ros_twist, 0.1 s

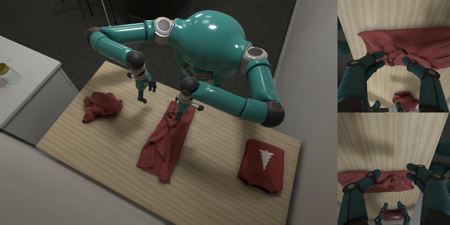R 406 -160 135, -1 14 -99, -100 0 1, 56, tips 0 -37 145, 12 36 147, -12 36 147. L 420 26 122, 0 -5 -100, 100 -1 0, 38, tips 0 27 146, 12 -28 146, -12 -28 146. Base. Camera 818 139 950, -41 -18 -90, -43 90 1

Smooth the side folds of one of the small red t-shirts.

right_twist: {linear: {x: 0.005, y: -0.042, z: -0.007}, angular: {x: 0.00, y: 0.00, z: 0.00}}
right_gripper: {position: 0.059}
right_thumb: {thumb_x: 0.000, thumb_y: -0.015, thumb_z: 0.000}
right_index: {index_x: 0.000, index_y: 0.017, index_z: 0.000}
right_middle: {middle_x: 0.000, middle_y: 0.017, middle_z: 0.000}
left_twist: {linear: {x: -0.035, y: -0.080, z: -0.053}, angular: {x: 0.12, y: 0.00, z: 0.00}}
left_gripper: {position: 0.034}
left_thumb: {thumb_x: 0.000, thumb_y: 0.008, thumb_z: 0.010}
left_index: {index_x: 0.000, index_y: 0.016, index_z: -0.002}
left_middle: {middle_x: 0.000, middle_y: 0.013, middle_z: -0.001}
cmd_vel: {linear: {x: 0.000, y: 0.000}, angular: {z: 0.00}}
